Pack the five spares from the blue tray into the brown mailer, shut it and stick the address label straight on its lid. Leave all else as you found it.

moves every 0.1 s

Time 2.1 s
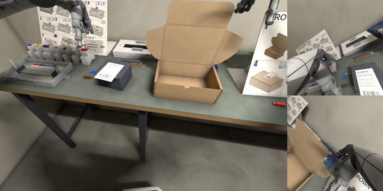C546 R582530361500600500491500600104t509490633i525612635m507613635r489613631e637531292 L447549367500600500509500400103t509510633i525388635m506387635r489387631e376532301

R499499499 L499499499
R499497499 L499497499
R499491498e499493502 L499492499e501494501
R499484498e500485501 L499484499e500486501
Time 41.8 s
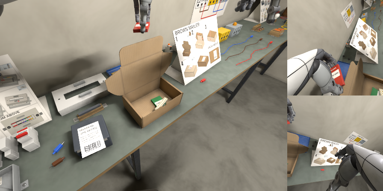C546 R581529361500600500491500600104t509490633i525612635m507613635r489613631e637530293 L501540370500600501500501400065t511494634i525414635m507412635r489410631e416509317

L518509445499485500500t499488500e519484497
L516519448499485500500t499488500e519477493
L511531455499485501500t499488500e520482495
L507541462499484501500t499488500e521485496
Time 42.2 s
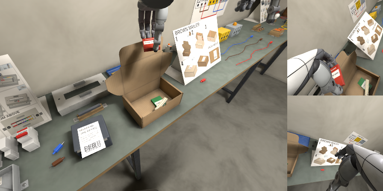C546 R581529361500600500491500600104t509490633i525612635m507613635r489613631e637530293 L507548349500600501522501402065t511494634i525414635m507412635r489411631e423501315

L502550473499484500500t499489500e520495501
L497553482499485500500t499489500
L494555489499485500500t499488500
L492556494499485500500t499488500
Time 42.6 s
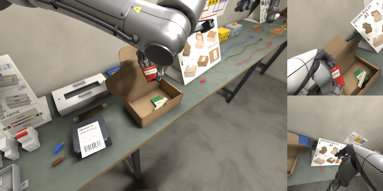C546 R581529361500600500491500600104t509490633i525612635m507613635r489613631e636530293 L507570341500600500544500410065t511494634i525414635m507412635r489411631e430503317

L491556498500487500500t499488500
L490556500500489500500t499489500
L489556502500492500500t499489500e506534513
L489556504500495500500t499488500e503535512
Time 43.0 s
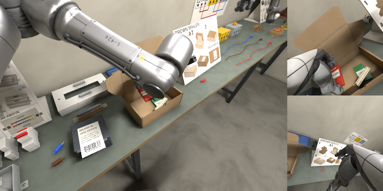C546 R581529361500600500491500600104t509490633i525612635m507613635r489613631e636530293 L503594341500600500558500418065t511494634i525414635m507412635r489411631e434517323

L491556504t499488500e502537511
L492554504t499488500
L495549502t499489500
L497541500t499489500
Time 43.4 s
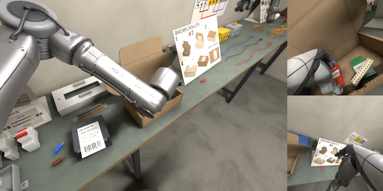C546 R581529361500600500491500600104t509490633i525612635m507613635r489613631e637530293 L500617343500600500559500419065t511494634i525414635m507412635r489411631e435532327

L498525499t499489500
Lt499488500
Lt499488500
Lt499488500i499506500
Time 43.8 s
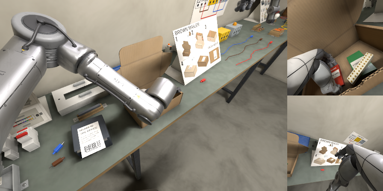C546 R581529361500600500491500600104t509490633i525612635m507613635r489613631e637530293 L500624343500600500559500419065t511494634i525414635m507412635r489410631e435537328

Lt499488500
Lt499488500
L500500500t499488499
Lt499488499
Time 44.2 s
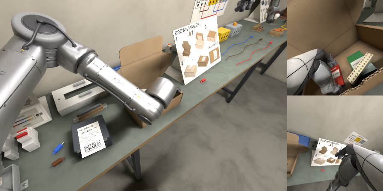C546 R581529361500600500491500600104t509490633i525612635m507613635r489613631e637530293 L500624343500600500559500419065t511494634i525414636m507412635r489410631e435537328

L499500500t499488499
Lt499488500
Lt499488500
Lt499488500
L499499499t499493500i500504499m500502499
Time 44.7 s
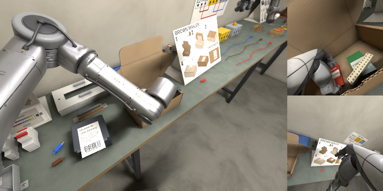C546 R581529361500600500491500600104t509490633i525612635m507613635r489613631e636530293 L500624344500600500559500419065t511495634i525414636m507412635r489410631e435537328

L499498499t500499500i500501500m500501500r500501500
Lt500501500i500499500m500499500r500499500
hold
Li500499500m500498500r500498500
Lt500501500i500498500r500498500
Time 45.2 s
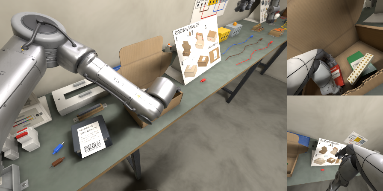C546 R581529361500600500491500600104t509490633i525612635m507613635r489613631e637530293 L500624344500600500559500419068t511497633i525413636m507411635r489409631e435537328

L499494499t499504500i500495500m500496500r500495500
L500482498t499505500i500490500m500492500r500492500
L501467497t500502500i500490500e499475496
L502453496t500499500i500494500
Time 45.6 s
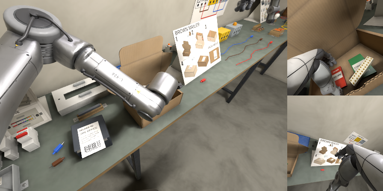C546 R581529361500600500491500600104t509490633i525612635m507613635r489613631e637530293 L501617343500600500559500419081t510501633i525404636m507404635r488402631e434532327

L503445494t500497500r500499500
L504443492t501497500
L505442491500501500500t500497500
L505442491500504500500e498461486
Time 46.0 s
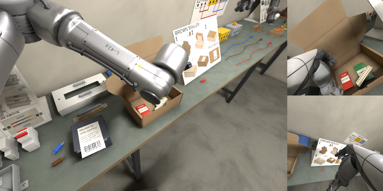C546 R581529361500600500491500600104t509490633i525612635m507613635r489613631e637530293 L502593341501600501559500419079t511498633i525402636m507402635r488401631e433517323

L505443491499508500500e497451479
L504442493499513500500e492452476
L502441495500516501500
L499442498500518500500
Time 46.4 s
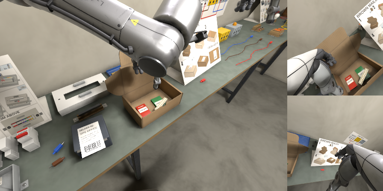C546 R581529361500600500491500600104t509490633i525612635m507613635r489613631e636530293 L504569338500600500544500410078t511497633i525402636m507402635r488401631e429498314

L495444505500519500500
L489446513500520500500
L482452522500520500500
L475463531500519499500
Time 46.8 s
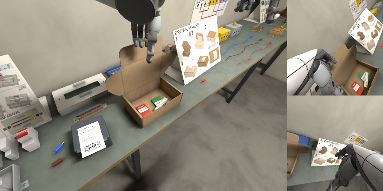C546 R581529361500600500491500600104t509490633i525612635m507613635r489613631e637530293 L501547344500600500517500401078t511497633i525402636m507402635r488401631e415493308

L470475538500519499500
L467487544500519500500
L466499545501519500500
L467510545501519500500
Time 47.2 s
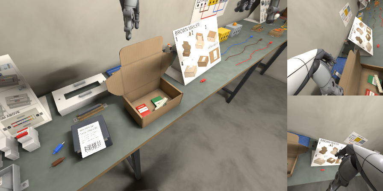C546 R581529361500600500491500600104t509490633i525612635m507613635r489613631e637530293 L488541361500600499489499401078t511497633i525402636m507402635r488401631e401501306

L469519543501519500500
L472528540501519499500
L475535537501519499500
L479541534501519500500
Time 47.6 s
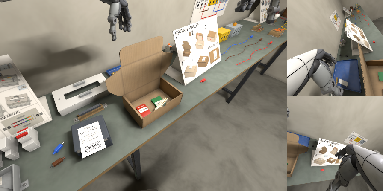C546 R581529361500600500491500600104t509490633i525612635m507613635r489613631e637530292 L478549377500600500465500406078t511497633i525402636m507402635r488401631e391515308

L482545530500519500500
L485549527500519500500
L487551524501519499500
L489552521501519499500e503534510
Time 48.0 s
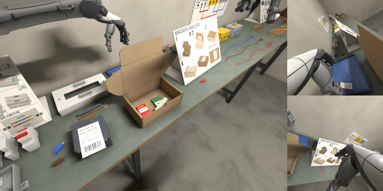C546 R582529361500600500491500600104t509490633i525612635m507613635r489613631e637530292 L470571391500600499438500422078t511497633i525402636m507402635r488401631e389530311

L490553519501519500500e507534511
L492553517501519500500e510535511
L494554515500519500500e514535511
L495555512500518500500
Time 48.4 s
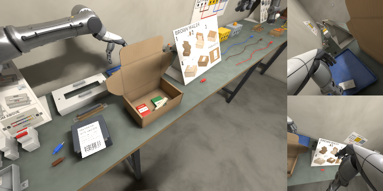C546 R582529361500600500491500600104t509490633i525612635m507613635r489613631e637530292 L466594399500600499419500442078t511497633i525402636m507402635r488401631e393544316

L496551509501517500500
L497543505501513500500
L498531503501509500500
L499517501
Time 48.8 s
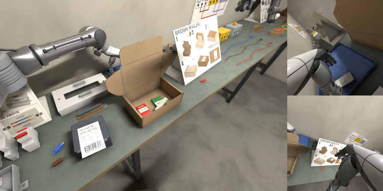C546 R582529361500600500491500600104t509490633i525612635m507613635r489613631e637530292 L465613402500600500409500459078t511497633i525402636m507402635r488401631e398556318

L499505499501502500500
L499500498
L499499498500500500500
L499499499
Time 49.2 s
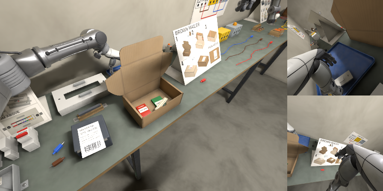C546 R582529361500600500491500600104t509490633i525612635m507613635r489613631e637530292 L465614403500600500408500460078t511497633i525402636m507402635r488401631e399558319

hold
L498502499t501496501i500501500m500503500r500503500
L493510498500499500500t501492501i500505500m500506500r500506500
L491515498500498500500t502490500i500508500m500509500r500509500
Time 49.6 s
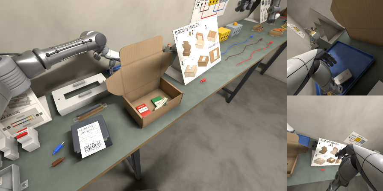C546 R582529361500600500491500600104t509490633i525612635m507613635r489613631e637530292 L464617403500600500409500460070t512492634i525405636m507406635r489405631e398559318

L493512499t502490500i500510500m500511500r500510500
L497507499t501491500i500511500m500511500r500511500
L499504498t502491500i500511500m500511500r500511500
L500503498t501492500i500505500m500505500r500505500
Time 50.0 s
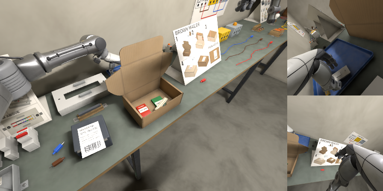C546 R582529361500600500491500600104t509490633i525612635m507613635r489613631e637530292 L463621403500600500409500459045t513480634i525418636m507420635r489418631e398561318

L500503499t500498500i500505500m500504500r500505500
L499503499t500498500i500503500
L499503499t500496499i500505499m500503499e504499502
L499502498t500501500i500502500m500501500e504499503
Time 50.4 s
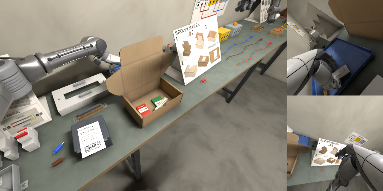C546 R582529361500600500491500600104t509490633i525612635m507613635r489613631e637530292 L463622403500600500409500459037t514476634i525423635m507423635r489422631e398562318

Lt500499500i500501500
L500500499i500499500
L503499501
L506499502
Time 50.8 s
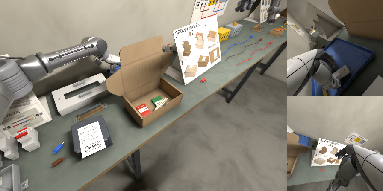C546 R582529361500600500491500600104t509490633i525612635m507613635r489613631e637530292 L464623403500600500409500459038t514477634i525422635m507422635r489422631e399561318

L507499502
L506500501
L502502500
L499504499
